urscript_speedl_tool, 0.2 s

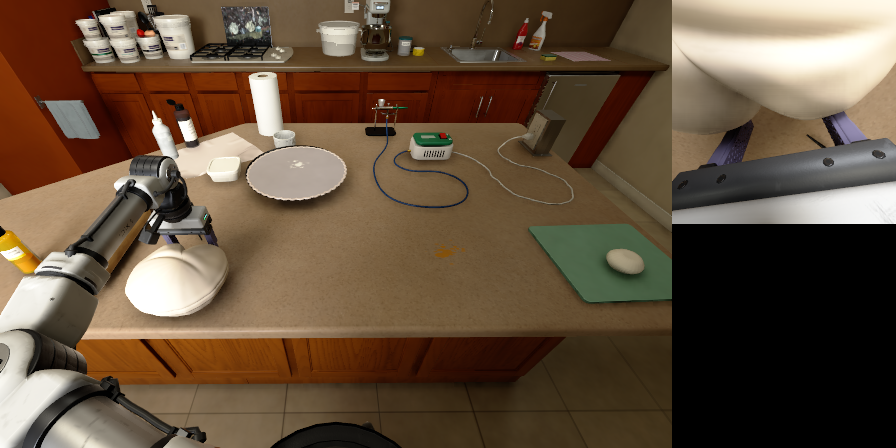R -342 521 491, 1 100 6, -100 1 -1, 80. Base. Head 0 42. Camera 1483, 0 67 74, 100 0 0

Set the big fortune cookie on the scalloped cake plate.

speedl(in_tool([0.089, 0.014, -0.005, -0.01, -0.01, -0.11]), a=5)
rq_move(70)
set_base([0.000, 0.000, 0.00])
set_head([0.00, 0.00])
